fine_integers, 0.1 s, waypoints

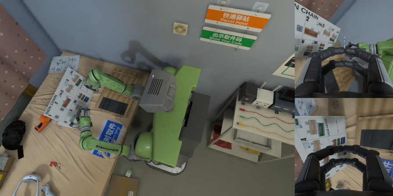R 647 -125 251, 46 -1 -89, -89 2 -46, 0, tips 18 -7 131, 18 5 131, -18 6 131, -18 -6 131. L 588 78 334, 62 -77 -16, -46 -52 72, 0, tips 18 7 130, 18 -6 131, -18 -6 130, -18 6 130. Base. Camera -37 332 1416, 20 -38 -90, -94 -32 -7
64658,-12455,25093,-19398,19789,-4791,0,1842,-742,13078,1842,490,13054,-1842,593,13117,-1842,-613,13094,58842,7772,33357,18536,-677,10330,0,1843,748,13024,1842,-559,13075,-1842,-590,12994,-1842,572,13018,0,0,0

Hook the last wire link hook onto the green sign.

64624,-12397,25152,-19400,19788,-4794,0,1842,-581,12948,1842,76,12836,-1842,149,12856,-1842,-164,12831,58896,7842,34196,18746,-694,11372,21,1843,279,12719,1842,156,12652,-1842,80,12605,-1842,-112,12610,36,5,12
